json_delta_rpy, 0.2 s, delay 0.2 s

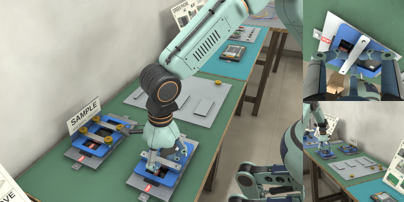R 346 382 35, 0 -3 -100, -1 -100 3, 26, tips 0 -21 132, 18 11 132, -18 11 132. Base. Camera 137 805 554, 40 -73 -56, -88 -47 -2

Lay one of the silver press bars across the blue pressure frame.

{"arm": {"position": {"x": 0.1, "y": 0.1, "z": -0.7}, "grip": 0.08}}
